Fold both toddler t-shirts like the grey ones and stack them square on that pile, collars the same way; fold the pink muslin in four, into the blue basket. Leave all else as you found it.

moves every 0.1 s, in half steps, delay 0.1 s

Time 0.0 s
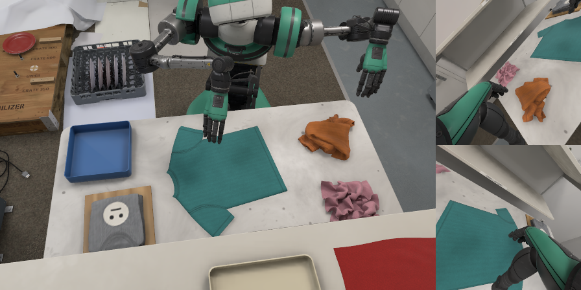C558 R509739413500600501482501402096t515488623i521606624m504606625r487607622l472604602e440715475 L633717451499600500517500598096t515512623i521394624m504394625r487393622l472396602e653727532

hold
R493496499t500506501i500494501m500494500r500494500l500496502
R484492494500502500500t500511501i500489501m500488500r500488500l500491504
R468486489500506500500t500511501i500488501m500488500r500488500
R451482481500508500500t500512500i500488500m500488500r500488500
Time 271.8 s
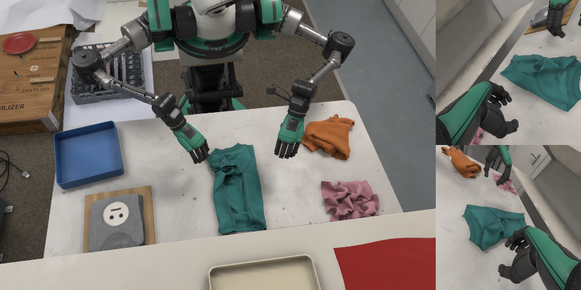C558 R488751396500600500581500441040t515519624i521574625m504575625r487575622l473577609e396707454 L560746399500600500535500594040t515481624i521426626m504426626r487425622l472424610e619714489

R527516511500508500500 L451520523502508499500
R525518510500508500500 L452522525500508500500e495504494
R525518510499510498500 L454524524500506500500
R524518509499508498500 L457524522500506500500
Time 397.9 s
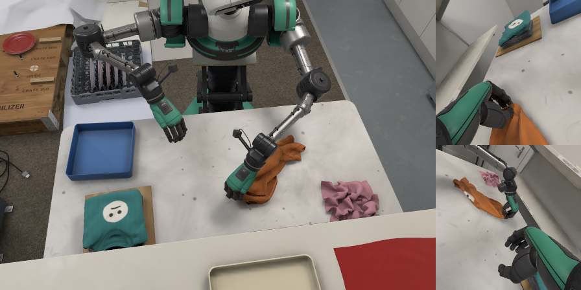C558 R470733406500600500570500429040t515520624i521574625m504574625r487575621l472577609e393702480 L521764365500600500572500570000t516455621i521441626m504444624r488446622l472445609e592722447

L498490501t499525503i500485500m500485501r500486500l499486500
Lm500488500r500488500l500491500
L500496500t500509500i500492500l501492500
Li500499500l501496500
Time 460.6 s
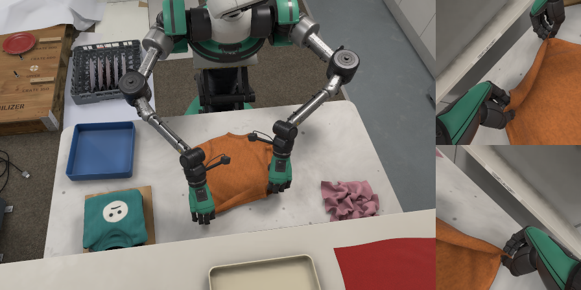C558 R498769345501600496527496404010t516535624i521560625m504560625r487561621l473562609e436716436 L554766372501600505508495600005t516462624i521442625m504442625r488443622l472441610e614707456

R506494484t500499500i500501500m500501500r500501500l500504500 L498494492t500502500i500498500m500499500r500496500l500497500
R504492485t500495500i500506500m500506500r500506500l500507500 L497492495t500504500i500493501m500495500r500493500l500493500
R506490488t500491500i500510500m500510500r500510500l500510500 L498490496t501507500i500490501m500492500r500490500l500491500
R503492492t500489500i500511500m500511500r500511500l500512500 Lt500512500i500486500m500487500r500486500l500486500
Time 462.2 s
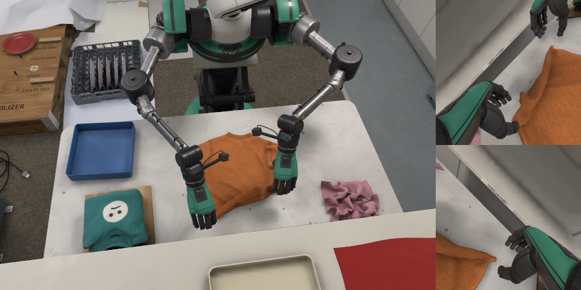C558 R497756340501600495534495406046t515517625i521577626m504577625r487578622l472580610e439712434 L557755369500600500508500600046t515484625i521423625m504423625r487422622l472421610e616703457

R475464521503488501500 L528470507500504500500
R468466526503488501500 L532468507500506500500
R463468533503488501500 L537470509500506500500
R460472537503486501500 L539476512500506500500
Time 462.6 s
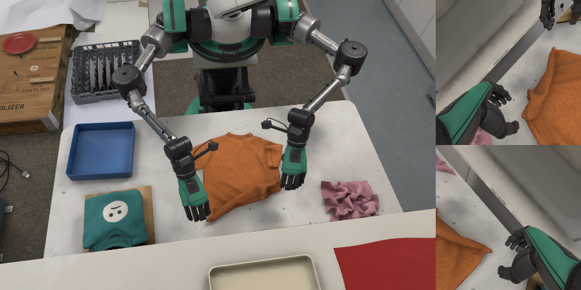C558 R491749345501600497543497410046t515517625i521577626m504577625r487578622l472580610e432708436 L563748371500600500512500599046t515484625i521423625m504423625r487422622l472421610e620701461

R461478539503488501500 L542480513
R463484538504490500500 L539484512500504500500
R470490530504492500500 L529490510
R481494520503494501500 L520494506e510492513
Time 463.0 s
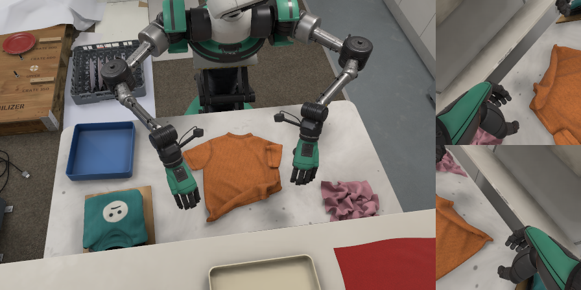C558 R483744353500600499550499413046t515517625i521577626m504577625r487578622l472580610e422708442 L571744374500600500515500599046t515484625i521423625m504423625r487422622l472421610e625700466

R491498509 L510496502
hold
hold
hold
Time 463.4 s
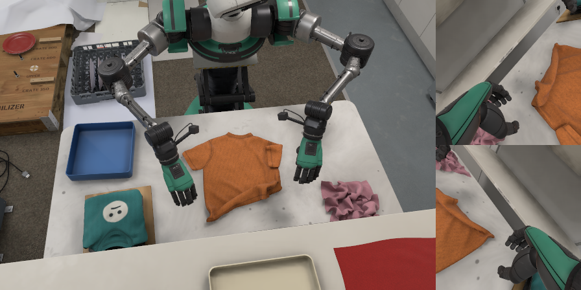C558 R481744355500600499552500414046t515517625i521577626m504577625r487578622l472580610e420707444 L573744374500600500515500599046t515484625i521423625m504423625r487422622l472421610e627699468

hold
R499498503 B505499499
B513498498
B520497497
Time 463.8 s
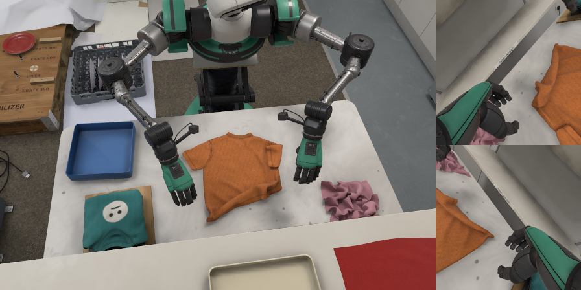C558 R481743354500600499551499414046t515517625i521577626m504577625r487578622l472580610e420707443 L573743373500600500515500599046t515484625i521423625m504423625r487422622l472421610e627699467

B522496496
B519496496
L500496504500502500500 B512498498
R501492506
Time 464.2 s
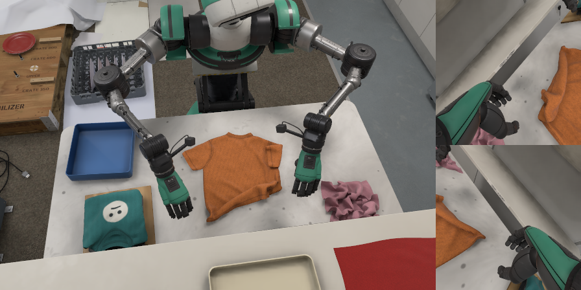C558 R478745344500600500551500414046t515517625i521577626m504577625r487578622l472580610e418707435 L570744362500600501517499599046t515484625i521423625m504423625r487422622l472421610e625699457

hold
hold
hold
hold
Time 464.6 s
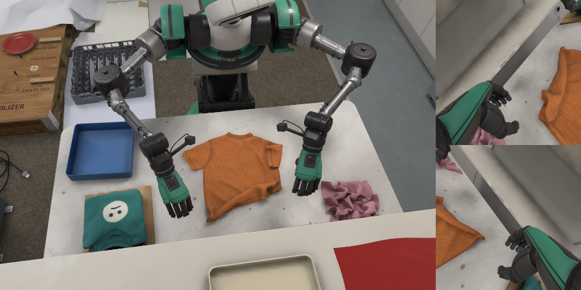C558 R478743345500600499551500414046t515517625i521577626m504577625r487578622l472580610e418707434 L571743363500600500517500599046t515484625i521423625m504423625r487422622l472421610e625699456

hold
hold
L498498501500504500500
L496500500500510500500
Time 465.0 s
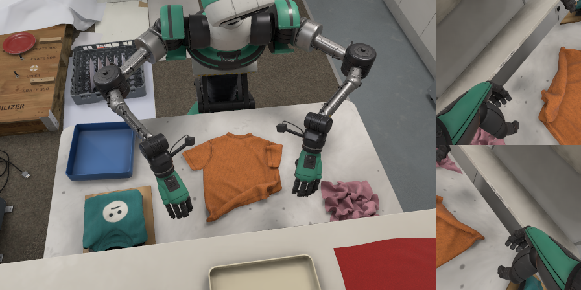C558 R478744345500600500551500414046t515517625i521577626m504577625r487578622l472580610e418707434 L571744363500600500518500598046t515484625i521423625m504423625r487422622l472421610e625699456

L491502500500518500500
L489502501500524500500
L485504501500528500500
L482506500500532500500
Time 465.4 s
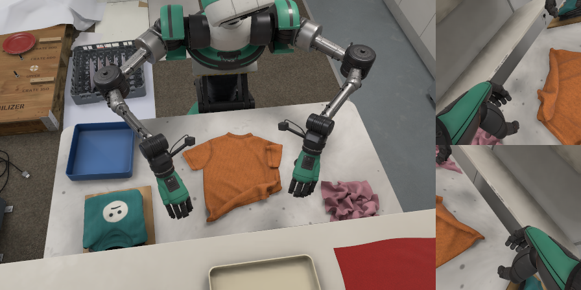C558 R478744345500600500551500414046t515517625i521577626m504577625r487578622l472580610e418707434 L569744363500600500532500595046t515484625i521423625m504423625r487422622l472421610e625700456

L479508499500532500500
L478508500498532501500
L476510500498534501500
L476512500500534500500
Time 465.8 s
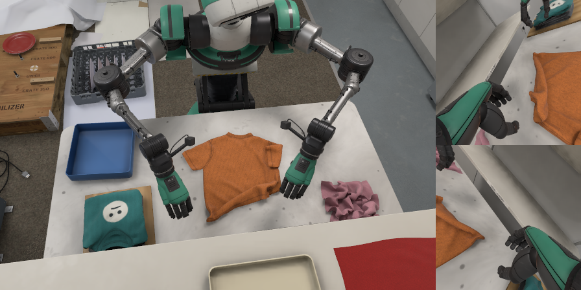C558 R478744345500600500551500414046t515517625i521577626m504577625r487578622l472580610e418707434 L564746362500600500554500584046t515484625i521423625m504423625r487422622l472421610e623703454

L475514499501534502500
L475514499501532502500e481508483
L473518499500532500500
L471520500500534500500
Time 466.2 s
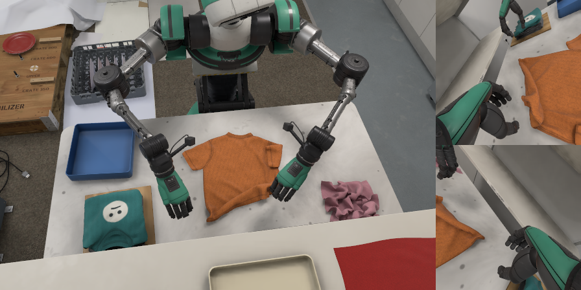C558 R478744345500600500551500414046t515517625i521577626m504577625r487578622l472580610e418707434 L559749362500600500573500568046t515484625i521423625m504423625r487422622l472421610e620705450

L470526501500534500500
L469528499500532500500
L471530498500530500500
L473530499500526500500
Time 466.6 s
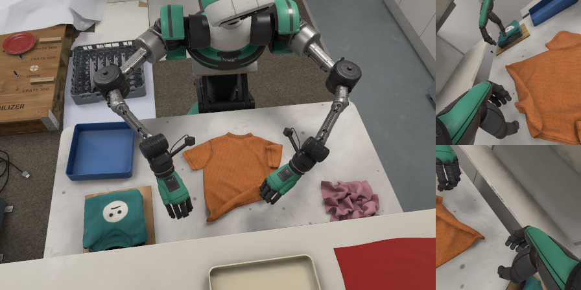C558 R478744345500600500551500414046t515517625i521577626m504577625r487578622l472580610e418707434 L552755362500600500588500547046t515484625i521423625m504423625r487422622l472421610e614709445

L479522501498518501500
L485514501498512501500
L494506501500506500500
hold
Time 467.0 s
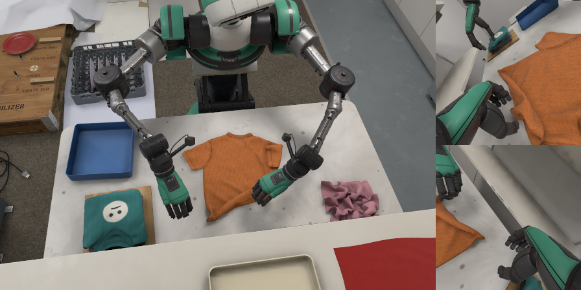C558 R478744345500600500551500414046t515517625i521577626m504577625r487578622l472580610e418707434 L548760362500600500593500536046t515484625i521423625m504423625r487422622l472421610e609713443

L500500500
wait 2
L500502500500502500500
L500508500
L500510500500502500500
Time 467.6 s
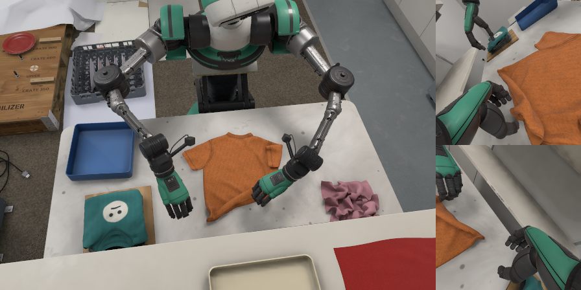C558 R478744345500600500551500414046t515517625i521577626m504577625r487578622l472580610e418707434 L548760361500600500594500535046t515484625i521423625m504423625r487422622l472421610e608713442

L500512500500504500500
L500510500500504500500
L500510500
L500510500500504500500
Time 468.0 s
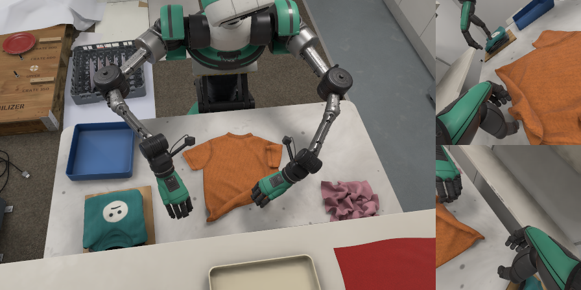C558 R478744345500600500551500414046t515517625i521577626m504577625r487578622l472580610e418707434 L548763361500600500594500533046t515484625i521423625m504423625r487422622l472421610e607714442

L500510500
L500510500500504500500
L500510500
L500510500498502501500
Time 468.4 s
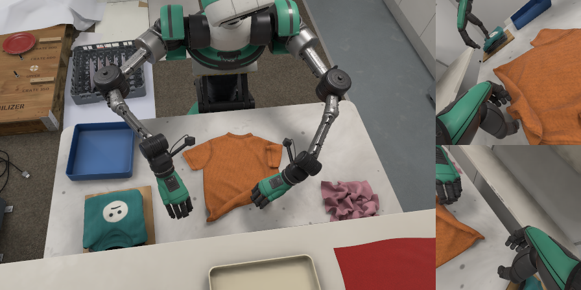C558 R478744345500600500551500414046t515517625i521577626m504577625r487578622l472580610e418707434 L548765361500600500595500530046t515484625i521423625m504423625r487422622l472421610e606715441

L500512500497502499500
L501512502499504498500
L500510500e495498498
L500506500500502500500e496496497
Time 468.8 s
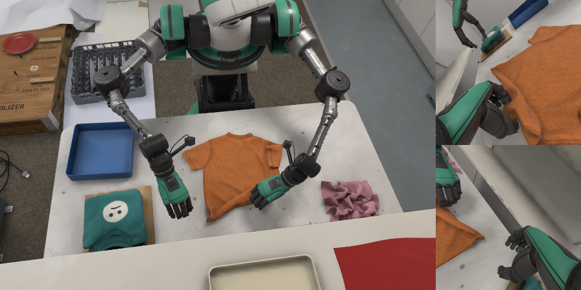C558 R478744345500600500551500414046t515517625i521577626m504577625r487578622l472580610e418707434 L548768361500600500596500528046t515484625i521423625m504423625r487422622l472421610e605717441

hold
hold
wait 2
Lt500497500i500502500m500503500r500503500l500501500
Lt500495500m500501500r500506500l500505500
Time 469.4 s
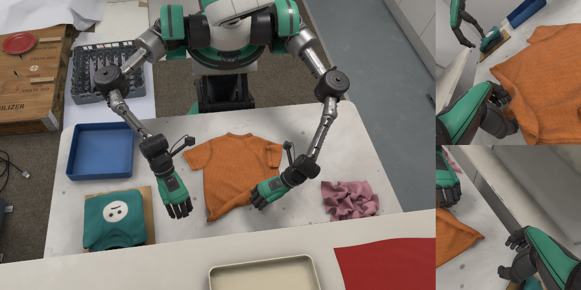C558 R478744345500600500551500414046t515517625i521577626m504577625r487578622l472580610e418707434 L548769361500600500596500527046t515484625i521423625m504423625r487422622l472421610e605716441

Lt501487498i500506499m500503499
L500500500t501481496i500509499m500505499r500505500l500505500
Lt501481495i500510498m500506498r500503500l500504500
Lt501483495i500510498m500507499r500504500l500504500
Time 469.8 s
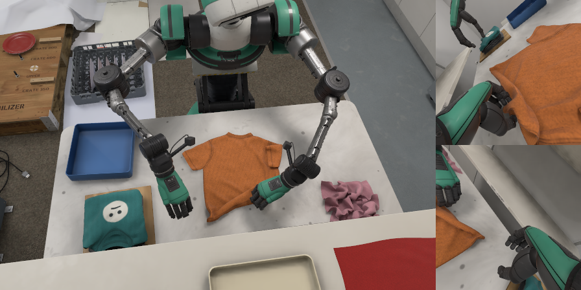C558 R478744345500600500551500414046t515517625i521577626m504577625r487578622l472580610e418707434 L548769361500600500596500527025t516468622i521430624m504427625r487429622l472426610e605716441

Li500508499m500506499r500504500l500505500
L498498501t501495499m500505500r500504500l500504500
Lt500496500i499505500m500505500r500504500l500504500
Lr500504500l500504500
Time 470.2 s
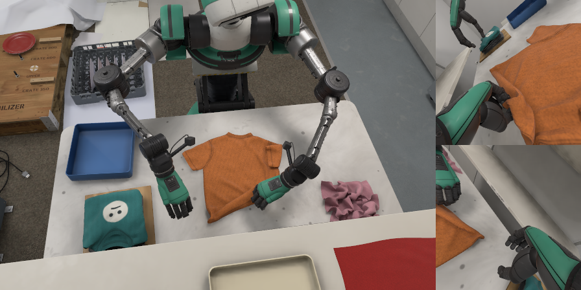C558 R478744345500600500551500414046t515517625i521577626m504577625r487578622l472580610e418707434 L548769361500600500596500527005t517457619i521438623m504434624r488433622l472432610e605716441

L498500501t501493498i500506498m500504499r500504500l500504500
Lt501492497i500507498m500504499r500504500l500504500
Lt501489496i500509497m500505499r500504500l500503500
Lt501485494i499512497m500506499l500503500
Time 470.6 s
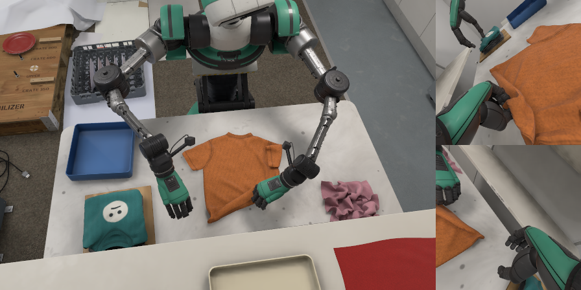C558 R478744345500600500551500414046t515517625i521577626m504577625r487578622l472580610e418707434 L547769361500600500596500527002t517456620i521439624m504438623r488438622l472436610e605716441

Lt502484493i499513496r500502500
Lt502483492i500514495m501506498r500502500l501502500
L497498499t502482491i500516495m501507498r500503500l501503500
hold
Lt501482491m500507498r500502500
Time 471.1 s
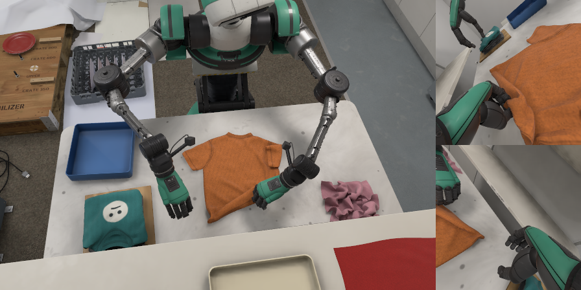C558 R478744345500600500551500414046t515517625i521577626m504577625r487578622l472580610e418707434 L547769361500600500596500527000t517454620i521439625m504441624r488442622l473440610e605716441

Lt501481491i499517494m500506498r500502500l500502500
Lt501480490m500506498r500502500
Li499518493r500502500l500502500
Lt501480490m501506498r500502500
Li498519493l500502500
hold
Lt501479489i498520493m500504498r500501500
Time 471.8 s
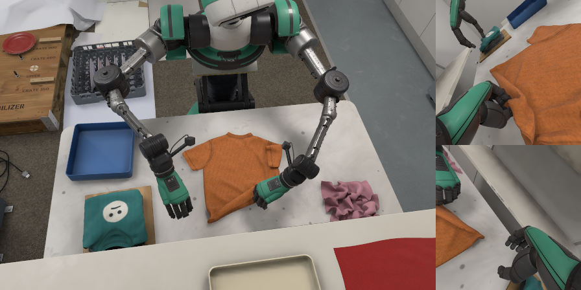C558 R478744345500600500551500414046t515517625i521577626m504577625r487578622l472580610e418707434 L547769361500600500596500527000t518453621i522438626m505446623r488446622l473444610e604716441

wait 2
Li500521492m500504498r500501500l500501500
L501498497
L502492495497498499500t502479489
L503484488493498499500
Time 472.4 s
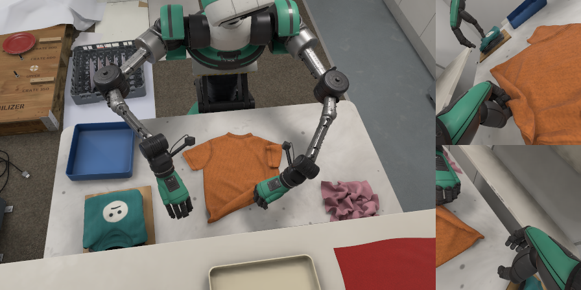C558 R478744345500600500551500414046t515517625i521577626m504577625r487578622l472580610e418707434 L547769361500600500596500527000t517453621i522439626m504449622r488447622l473445610e604716441

L506480480490496498500m500501500
L505482473488494497500
L505490469484492494500t502480489
L507496468484492494500m500501500r500501500l500501500
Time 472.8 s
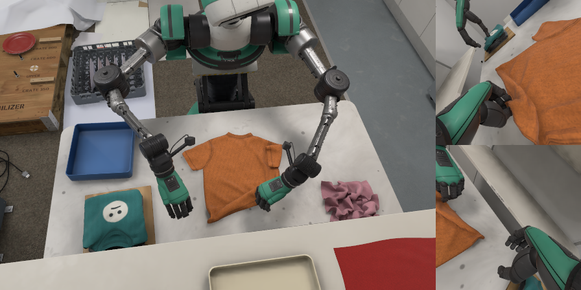C558 R478744345500600500551500414046t515517625i521577626m504577625r487578622l472580610e418707434 L548765356502600493595500530000t517452621i523439626m504450622r488448622l473446610e604715440

L507498468484492494500i497521492
L506500466482492495500
L506504466481494493500
L506508471483494492500
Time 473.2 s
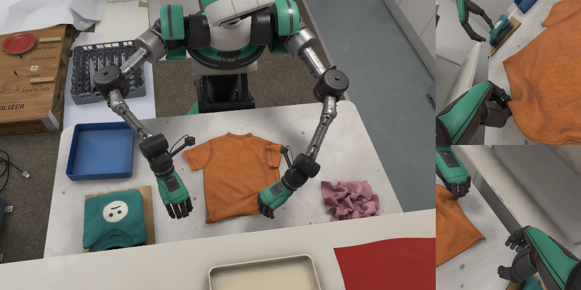C558 R478744345500600500551500414046t515517625i521577626m504577625r487578622l472580610e418707434 L550765348507598481593500536000t515452620i520438626m504451622r488449622l472447610e603714440

L503510474484494494500t504479489
L501512479488496497500e496498497
L502510486492498497500
L500504491495498498500i500523491m500502499
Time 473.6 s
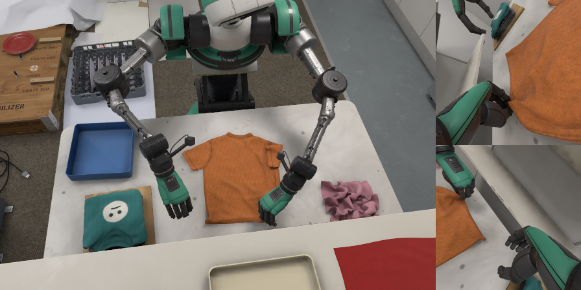C558 R478744345500600500551500414046t515517625i521577626m504577625r487578622l472580610e418707434 L551767342512595471592500540000t515451621i520438626m504451622r488449622l472447610e602715439

hold
L500500500497500499500r500501500
Ll500501500
hold
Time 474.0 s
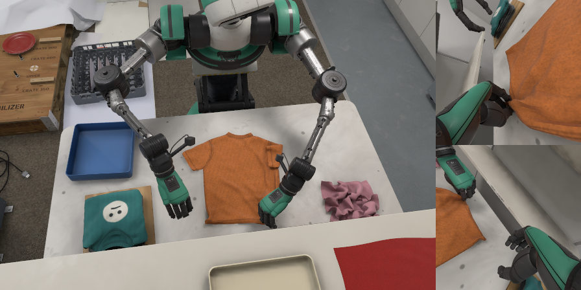C558 R478744345500600500551500414046t515517625i521577626m504577625r487578622l472580610e418707434 L551768341514594469591500540000t516451621i523438626m504451622r488449622l472447610e602714439

L504500503t502481490i497521492m501500500r500499500l500500499
L510500506t501494496i498514495m500496501r500495500l500496500
L515498508t499509502i498505498m500491503r500492500l499492500
L517498508t499521504i499496499m500485503r500485501l500487500
